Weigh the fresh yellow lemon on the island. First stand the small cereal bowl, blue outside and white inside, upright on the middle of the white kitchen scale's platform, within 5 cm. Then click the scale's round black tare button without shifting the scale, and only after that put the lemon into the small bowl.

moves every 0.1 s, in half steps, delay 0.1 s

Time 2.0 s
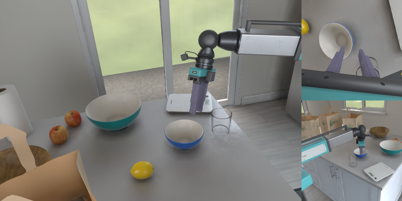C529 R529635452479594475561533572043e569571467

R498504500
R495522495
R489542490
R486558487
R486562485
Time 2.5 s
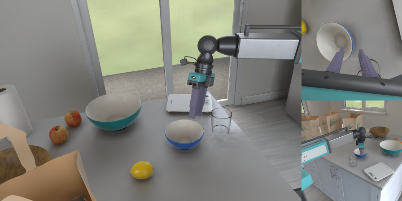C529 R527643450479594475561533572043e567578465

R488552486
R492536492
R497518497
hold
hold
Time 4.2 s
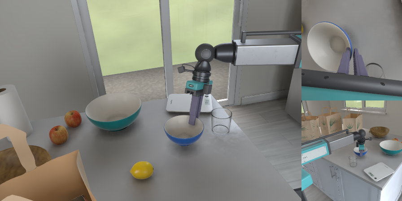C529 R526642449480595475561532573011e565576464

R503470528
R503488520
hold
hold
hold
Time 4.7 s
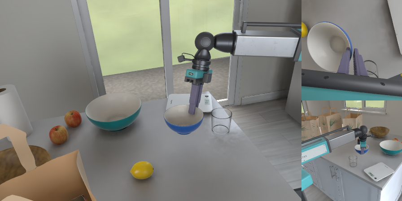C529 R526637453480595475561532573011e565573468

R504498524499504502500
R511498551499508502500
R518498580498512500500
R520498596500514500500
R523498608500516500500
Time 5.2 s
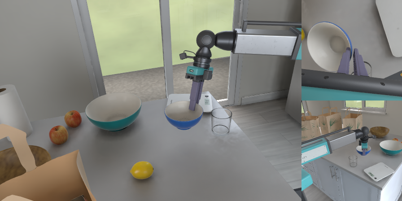C529 R529637466478595476566532568011e569573480

R524498612500516500500
R525498613500516500500
R525500613500516500500
R524500612500516500500
R524500610502516501500
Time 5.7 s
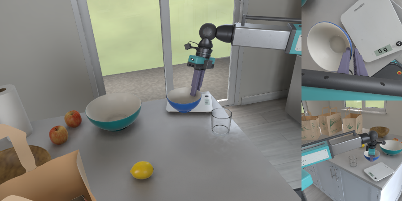C529 R535637495475595480575532558011e576573503

R522504604502516501500
R521512592500514500500
R513528559500512500500
R504540526
R501536504500504502500
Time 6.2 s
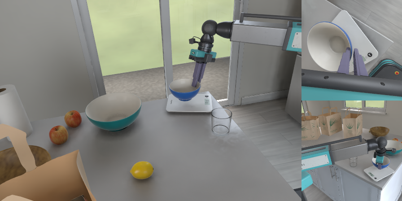C529 R539642518474595484582531548011e580578517

R500524500
R500508500
hold
hold
hold
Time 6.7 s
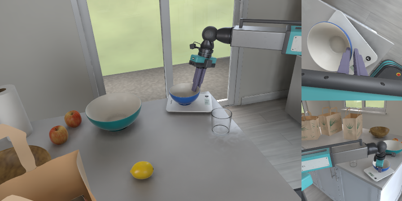C529 R539647518473595485582531547011e580581517

R500500500500500500519
hold
hold
hold
hold
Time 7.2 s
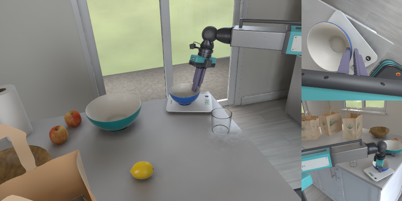C529 R539647518473595485583531547026e580581517

hold
R502498500
R505484503
R512466505
R522448507501500498500
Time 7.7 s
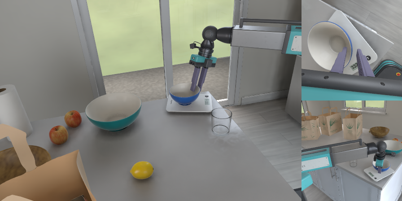C529 R540645518473595485583531547030e581578517

R535442508504500493500
R544460503510500481500
R549486500514500474500
R541506498515500471500
R532516498514498476500
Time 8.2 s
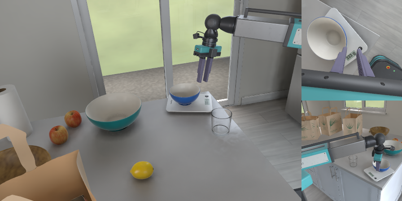C529 R550635519487599493586515549030e581569512

R518520499510500481500
R510518499507500486500
R504510501
R502504501501500498500
hold
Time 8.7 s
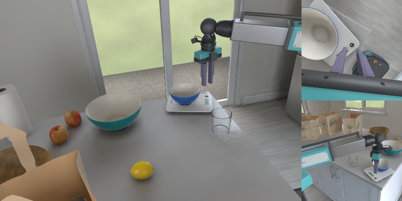C529 R554639519500600500586500550030e577572509

hold
R498518500500500500470
R500538500
R500556500
R500560500
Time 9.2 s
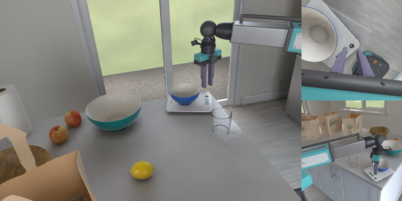C529 R554645519500600500587500550029e577578509

R500554500
R500542500
R500528500
R500518500
R500510500
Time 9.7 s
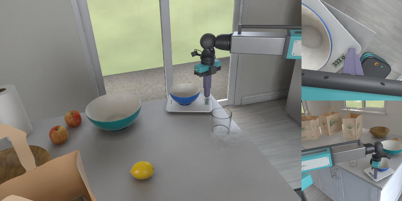C529 R554656519500600500587500550000e577586509

R500506500
R500492500
R500472500
R500446500
R500426500
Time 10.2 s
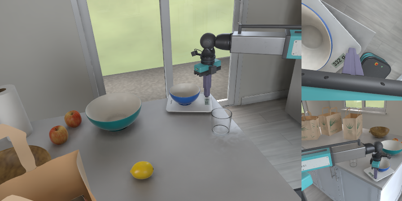C529 R554653519500600500587500550000e577581509

R500424500
R500430500
R500442500
R500456500
R500476500
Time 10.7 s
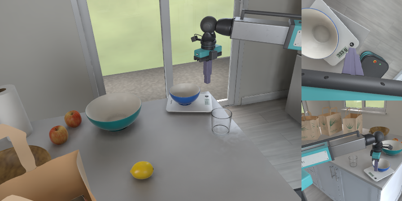C529 R554635519500600500587500550000e577567509

hold
hold
R489500482500496502540
R475500459501490504540
R461500434503486505540
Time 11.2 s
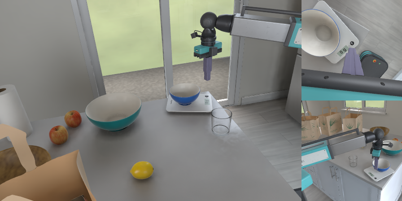C529 R553633516499600500586501552000e576566505

R451500420506484507540
R444498411506482507540
R444498409504480507540
R444498407504480507540
R444500407504480509521
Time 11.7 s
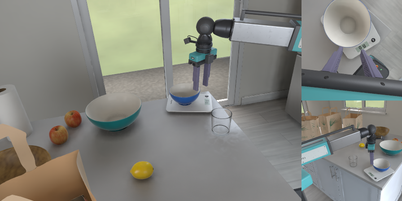C529 R539632494493600504576503565075e567566483

R443500405504480509500
R444500407502480510500
R444498407502480508500
R444498407504480507500
R441498406504482509500
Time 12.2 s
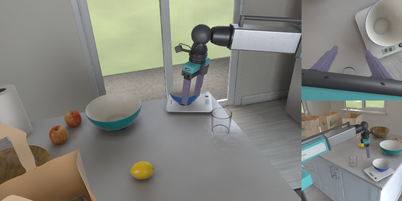C529 R524632469485599506562505578085e559566460

R444500407504482509500
R444500407504480509500
R444498407504480507500
R443498405504480507500
R444498407504480509500
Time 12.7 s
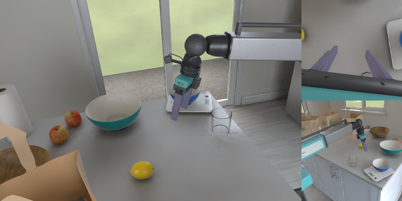C529 R509632443477597507547505588085e550567437

R444498407504480509500
R444498407504480509500
R443498405504480507500
R443498405504480507500
R444500407502480510500
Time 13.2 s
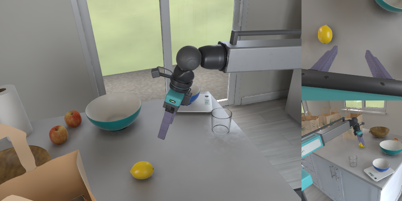C529 R494632418469595507530503595085e540568415

R446504410502482510500
R456514424504484507500
R465526445503486505500
R477534473501490504500
R484532494
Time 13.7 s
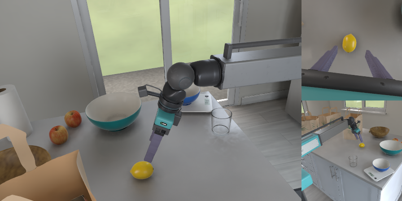C529 R483636398462592505515501599085e533574401

R494520501
hold
R500500502
hold
hold
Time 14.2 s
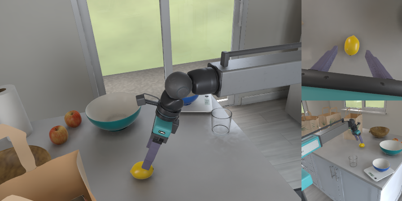C529 R481639398461592504514502599085e533576402

hold
R496514501500502500500
R488530503500504500500
R482546502498504500500
R478552503
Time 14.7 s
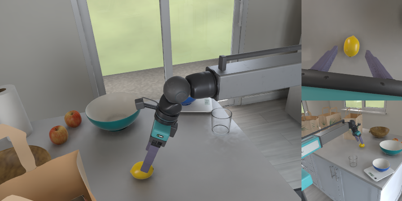C529 R479645398461592504516502599085e530581402

R480550503
R482542502
R486534501
R490524502500502500500
R494510501
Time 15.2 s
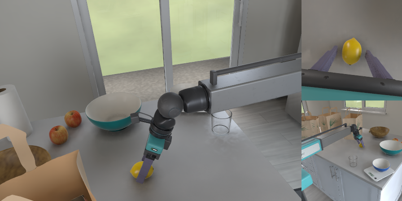C529 R475656399461592504517503599085e526591402

hold
hold
hold
R500500500500500500465
hold
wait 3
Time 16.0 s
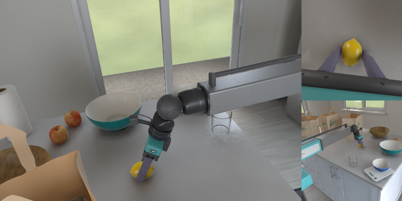C529 R475656399461592504517502598056e526591402

hold
R502490501
R506474500
R514450505500500500495
R523428511
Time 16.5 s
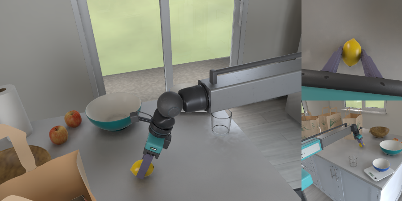C529 R476651399461592504517502598055e527586402

R529426524
R530436538
R527454543
R521468536
R514484523
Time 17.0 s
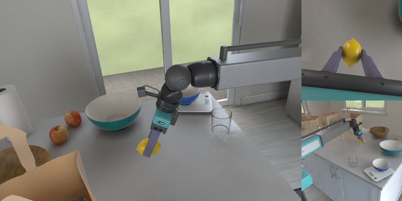C529 R483636408461592504517503598054e534573410

R507494511
hold
R500498500
hold
R505498511
R512496532
R522494556
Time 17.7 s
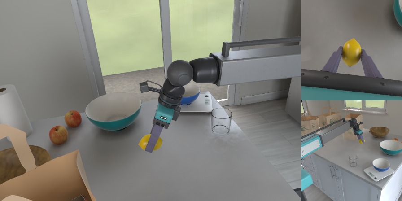C529 R484635410461592505517502598054e536572414

R532492579
R538492594
R541492599502500500500
R542492601
R542490601
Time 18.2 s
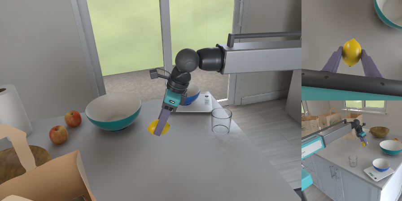C529 R493634433461592505517502599054e546571435

R542492601
R542492601
R540492601502500500500
R540492601
R542492601
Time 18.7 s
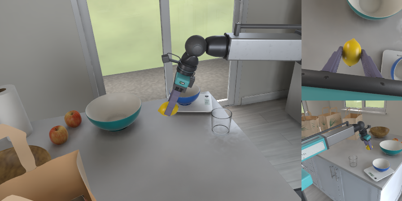C529 R504631460461592505517502599054e557569458

R541490599
R542490601502500500500
R542492601
R542492601
R542492601
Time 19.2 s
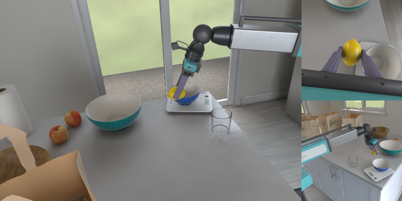C529 R515629487461592505517501599054e567568481

R539504597
R538522592502500500500
R528546569
R513568534
R504574509
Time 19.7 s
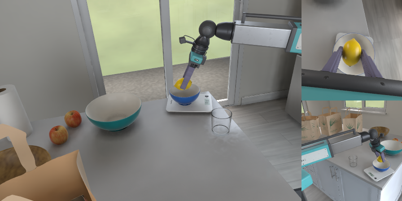C529 R524636509461592506516501599054e574575497

R500562500
R500544500
R502530500
R500518498
hold
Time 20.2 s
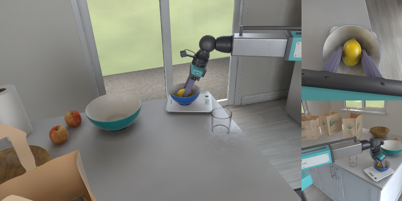C529 R524649510462592506517500599054e575585497

hold
R500502500500500500512
hold
hold
hold
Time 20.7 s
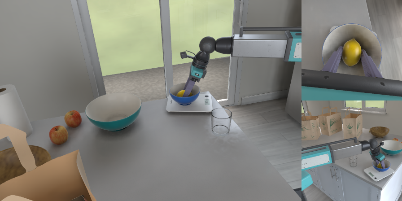C529 R524650510461592507517500599066e575585497

R500496500
R500482500
R500466500
R500442500
R500424500
